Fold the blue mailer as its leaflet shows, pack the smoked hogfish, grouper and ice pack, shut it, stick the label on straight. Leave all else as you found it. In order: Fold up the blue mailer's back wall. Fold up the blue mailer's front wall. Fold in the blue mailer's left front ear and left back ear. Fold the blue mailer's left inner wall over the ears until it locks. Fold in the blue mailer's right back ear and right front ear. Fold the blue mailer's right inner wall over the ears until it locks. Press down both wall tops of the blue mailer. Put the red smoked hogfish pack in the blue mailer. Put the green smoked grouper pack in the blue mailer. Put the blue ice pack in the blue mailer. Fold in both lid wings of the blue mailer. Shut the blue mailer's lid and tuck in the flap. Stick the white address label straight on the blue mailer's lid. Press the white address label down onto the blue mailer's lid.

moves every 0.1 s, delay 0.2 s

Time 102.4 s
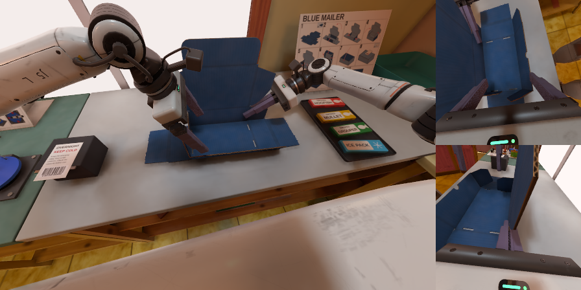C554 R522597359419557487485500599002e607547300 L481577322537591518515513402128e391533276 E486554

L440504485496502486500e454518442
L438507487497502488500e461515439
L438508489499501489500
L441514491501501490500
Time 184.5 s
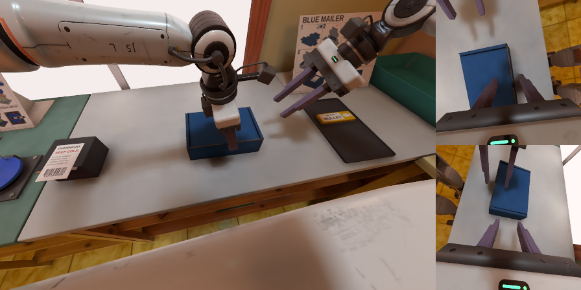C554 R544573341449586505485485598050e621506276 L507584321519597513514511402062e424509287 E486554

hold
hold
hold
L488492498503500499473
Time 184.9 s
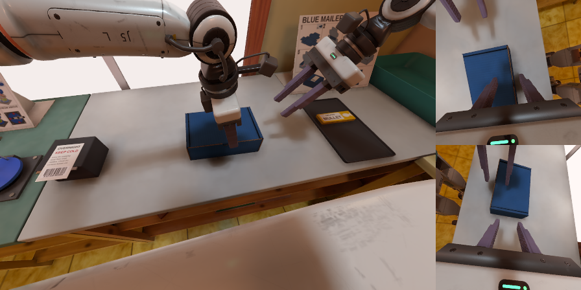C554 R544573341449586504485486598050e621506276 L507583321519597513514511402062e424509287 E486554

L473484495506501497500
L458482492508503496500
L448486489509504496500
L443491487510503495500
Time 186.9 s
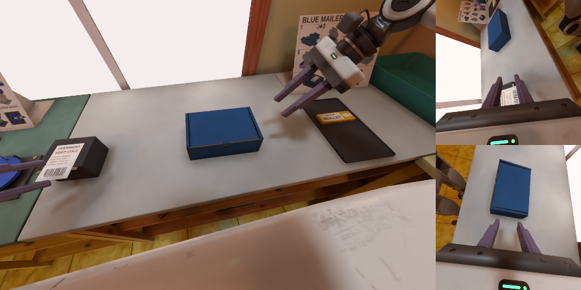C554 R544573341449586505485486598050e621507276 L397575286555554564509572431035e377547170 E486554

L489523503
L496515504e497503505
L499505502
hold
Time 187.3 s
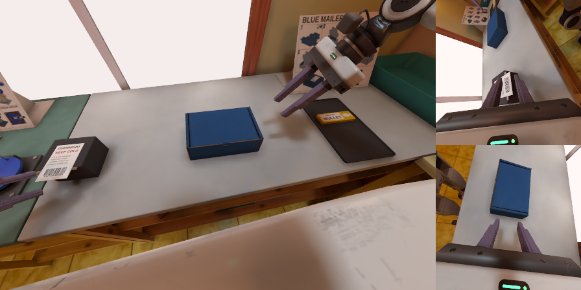C554 R544573341449586504485486598050e621506276 L390583285557551565508575434035e377548171 E486554

hold
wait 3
L500499500
hold
hold
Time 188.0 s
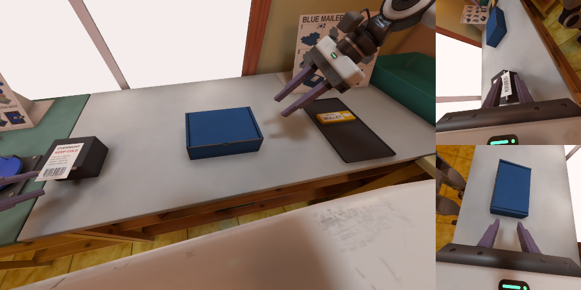C554 R544573341449586504485486598050e621506276 L390583286557551565508574434035e377549171 E486554

hold
L498507508
L496513517
L496510519
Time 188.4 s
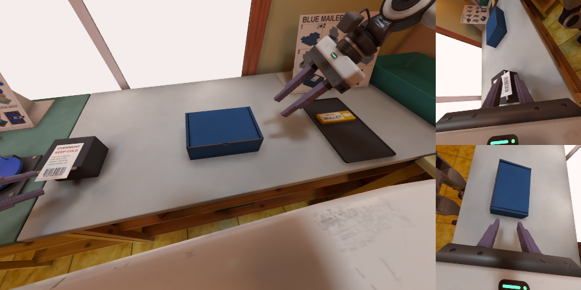C554 R544573341449586505485486598050e621506276 L390584287557551565508574434035e376548172 E486554

L497503515500500500465
L499497509
L500494505
L499492504
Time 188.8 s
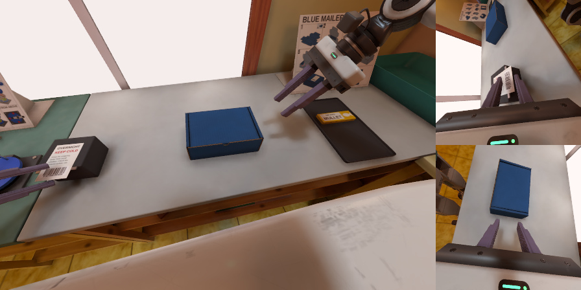C554 R544573341449586504485486598050e621506276 L389587293557552564508574433025e372546178 E486554

L499497505
L500504501
hold
hold
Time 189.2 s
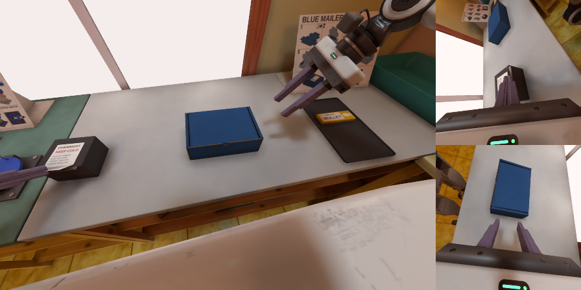C554 R544573341449586505485486598050e621506276 L389583294557551565508575434000e371546179 E486554

L500498502
L500491503
L500481505
L501476504
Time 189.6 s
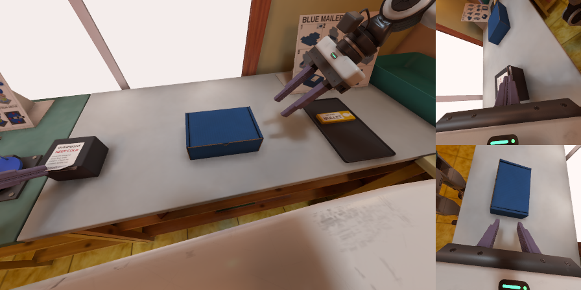C554 R544573341449586504485486598050e621506276 L388581294557551564508574434000e371545179 E486554

L500473504
L501471506
L511471512e495497509
L526474518e493495514
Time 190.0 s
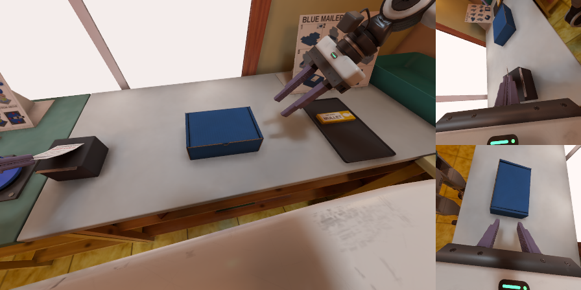C554 R544573341449586504485486598050e621506276 L389570297557552564508574433000e370543181 E486554

L541484522499500500500e492492515
L552495525499499500500
L556500525
L557501525499500499500
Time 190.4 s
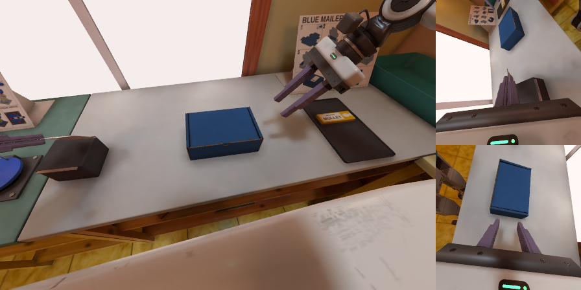C554 R544573341449586504485486598050e621506276 L405563306556553564508573432000e366540189 E486554

L557500525499500499500
L557500525
L558501524499499499500
L558501524e500475557
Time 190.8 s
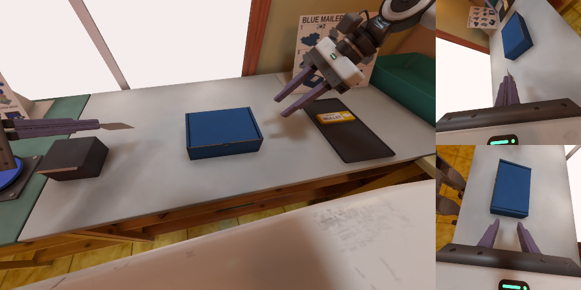C554 R544573341449586504485486598050e621506276 L430563317556553563509572431000e362531206 E486554

L558501522e506472559
L559500519499500500500
L560500517
L560501518499499499500
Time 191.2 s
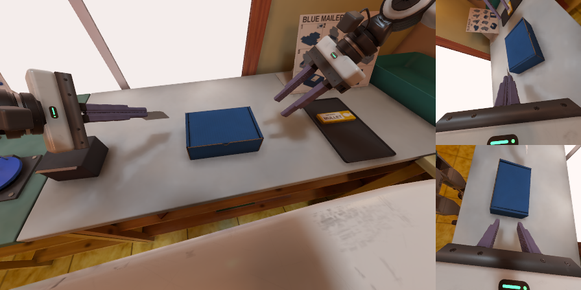C554 R544573341449586505485486598050e621506276 L456563326556555562509571430000e365519232 E486554

L560501518499499499500
L559500518e538496560
L559500518499499500500e541497555
L557500517e545499549
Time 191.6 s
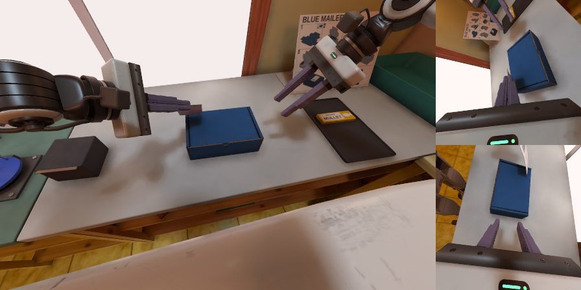C554 R544573341449586505485486598050e621506276 L483564333556555561510569429000e378515259 E486554

L547500514e540501537
L533500511500499499500e529502524
L516501506
L504500502
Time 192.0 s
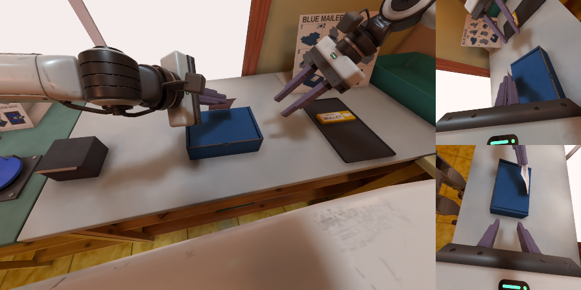C554 R544573341449586504485486598050e621506276 L503564339556556561511568428000e395515276 E486554

hold
hold
L500509501500501500500
L500517500
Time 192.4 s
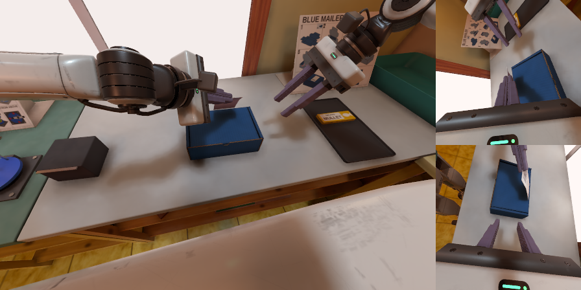C554 R544573341449586504485486598050e621506276 L505564339556556561511568428000e396515277 E486554

L501518493499500500500
L502517486498500500500
L502518484497500500500
L501521486496500499500
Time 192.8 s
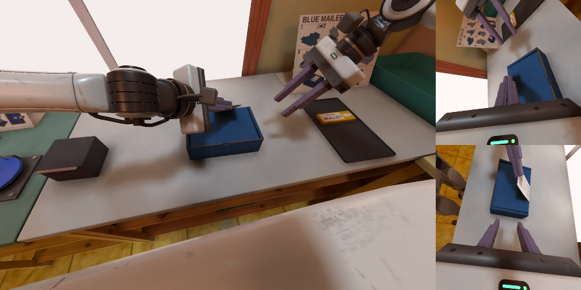C554 R544573341449586504485486598050e621506276 L505571336556557560511567427000e395520278 E486554

L501522489495500499500e499510501
L501521493496500500500e501507502
L502517496497500500500
L501512498499500500514
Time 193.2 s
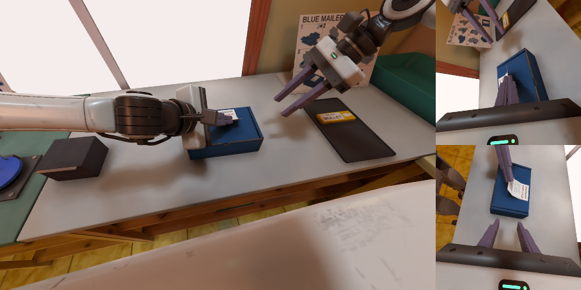C554 R544573341449586504485486598050e621506276 L506580332557560557511562423000e395525278 E486554

L500506499
hold
hold
hold
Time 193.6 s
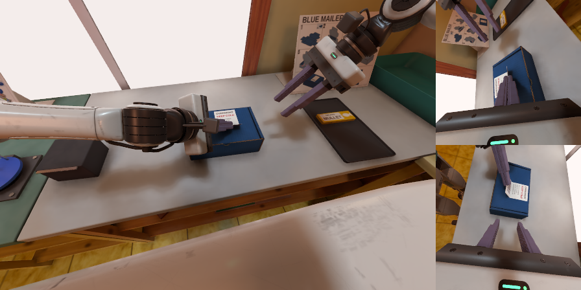C554 R544573341449586505485486598050e621506276 L506584331557560556511562422014e395528279 E486554

hold
hold
hold
L497497497
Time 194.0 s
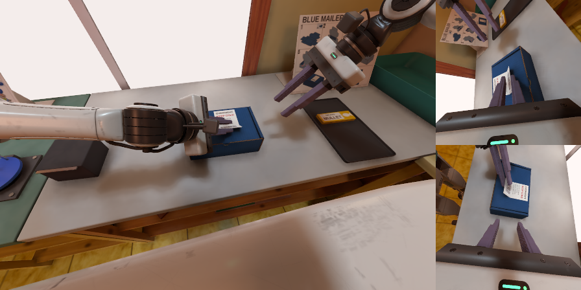C554 R544573341449586504485486598050e621506276 L506584331557560556511562422014e395528279 E486554

L493493493
L491489491
L489487492500500500536
L475482496
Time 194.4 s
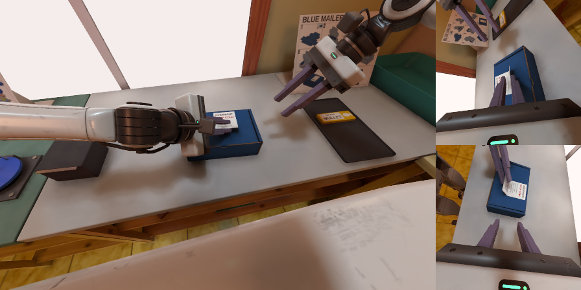C554 R544573341449586504485486598050e621506276 L504581329557560556511562422014e393526277 E486554

R497501500 L459480499e467479466
R479503499498501498500 L451481499e465477458
R461505498497501496500 L450484499e468482455
R452507497496500496500 L449486499e471487453
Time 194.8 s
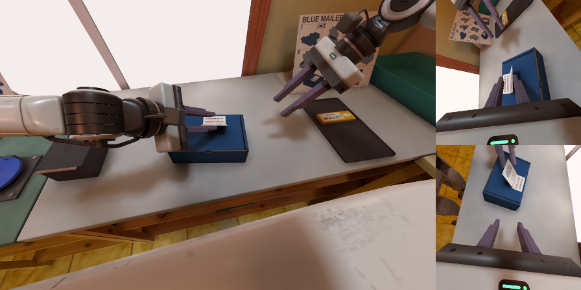C554 R541574341450586504486487598050e618504279 L488573327557560556511562422048e380518264 E486554

R451507497496500496500 L450488499
R452507497496500496500e466491530 L460490499
R453509497497500497500e469503531 L472494499
R455514497496501497500e468506530 L486497500
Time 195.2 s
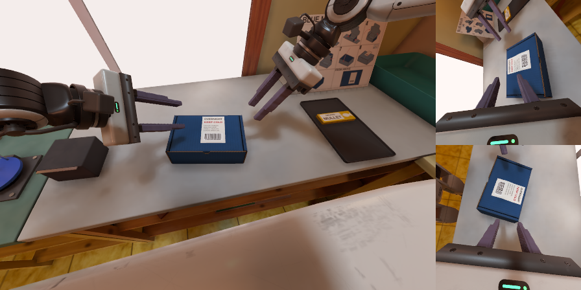C554 R520577339456590498485495599050e602495292 L467567327557560556512562422050e370515245 E486554

R459517496497501497500e467507527
R475518496498500498500
R492516499
R500512501
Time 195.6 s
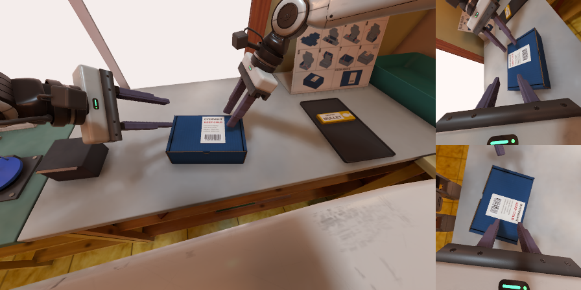C554 R503584337461592494485500599050e589497303 L464567327557560556512562422050e368516241 E486554

R501509500
hold
hold
hold
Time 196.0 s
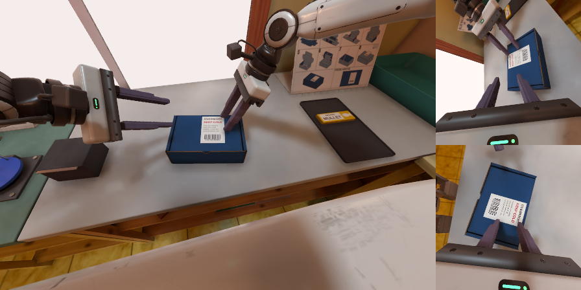C554 R503587338460591495485499599050e589498304 L464566327557560556511562422050e368516242 E486554

hold
hold
L500501501
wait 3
R503492499499500500500 L499500500
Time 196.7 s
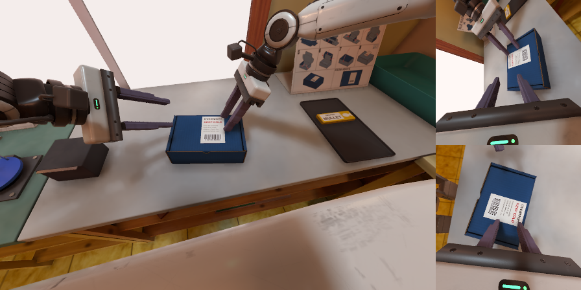C554 R503587338460591495485499599050e589498304 L464567327557560556511562422050e368516242 E486554

R507480499500500500500
R518470499502500500500
R531467498504500500500
R539468497505500501500 L501500500
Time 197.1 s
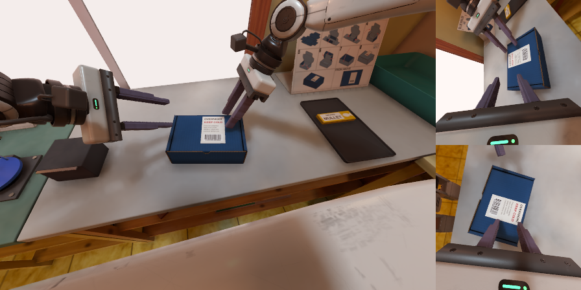C554 R507579337460591496485498599050e594496300 L463567327557560556511562422050e368516241 E486554

R539470497505500501500
R532476497503500500500
R523484498502500500500
R512492499
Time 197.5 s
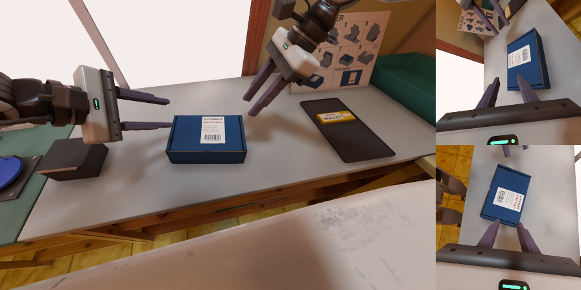C554 R522566336458591503486491599050e608497288 L464567327557560556511562422050e368516241 E486554

hold
hold
hold
R489505499499501501500
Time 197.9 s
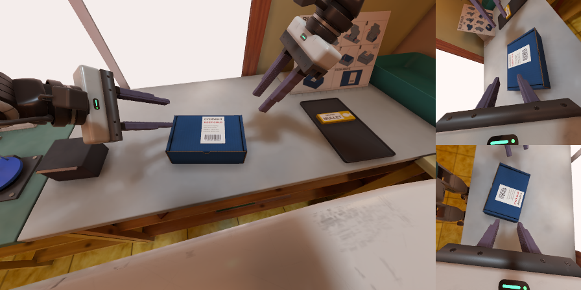C554 R525564336458591503486490598050e611498285 L464567327557560556511562422050e368516241 E486554

R476511497498502502500
R464516496497504503500
R458519495496505505500
R456520494496505505500
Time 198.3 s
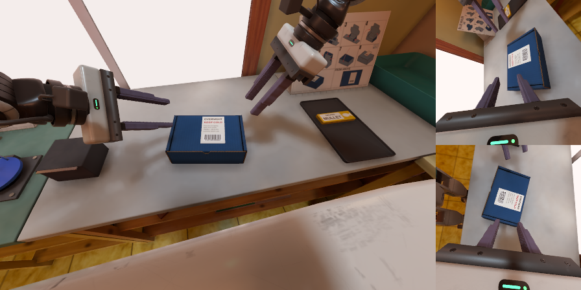C554 R516569335456590502489492599050e606496290 L464567327557560556511562422050e368516241 E486554

R456521495496505505500
R456522497496505506500
R459523499497505506500
R475521500498504503500
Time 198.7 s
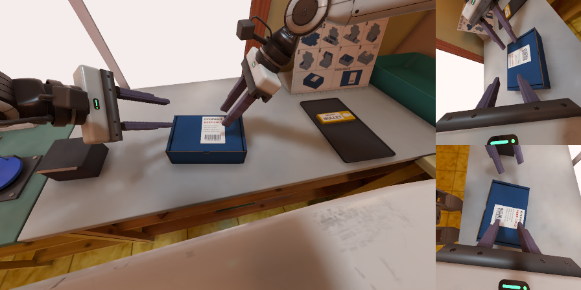C554 R497578333450586500497498600050e593495299 L464567327557560556511562422050e368516241 E486554

R492518500
R500514501
R501511501
hold
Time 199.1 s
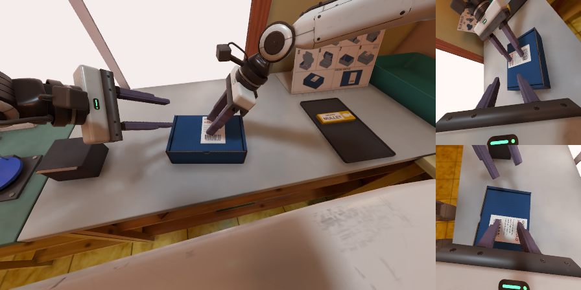C554 R490586333448585500500500600050e588498304 L464567327557560556511562422050e368516241 E486554

R501505499
R501505499499500500500
hold
R501502499
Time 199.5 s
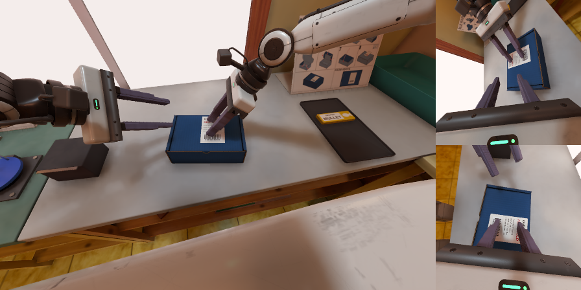C554 R490587333447585501500499600050e588498304 L464567327557560556511562422050e368516241 E486554

R503491499e501494496
R509478499499500499500
R524469498501500499500
R539468496503500498500
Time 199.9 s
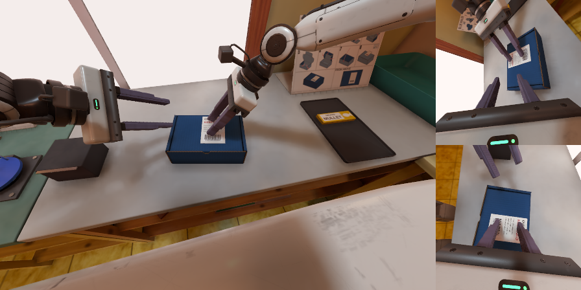C554 R492582333447585501500500600050e590496302 L464567327557560556511562422050e368516241 E486554

R548470495503500498500
R548472495503500498500
R540478496503499498500
R529485497
